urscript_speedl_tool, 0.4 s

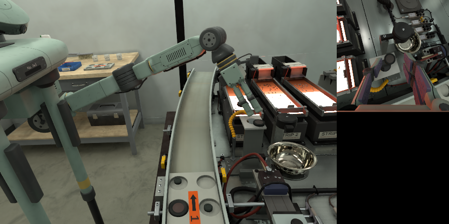R 239 339 638, 46 83 -33, -37 -16 -92, 50. Camera 444, -4 47 88, 100 9 0

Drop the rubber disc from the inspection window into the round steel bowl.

speedl(in_tool([0.015, -0.008, 0.028, 0.00, 0.00, 0.00]), a=5)
rq_move(149)
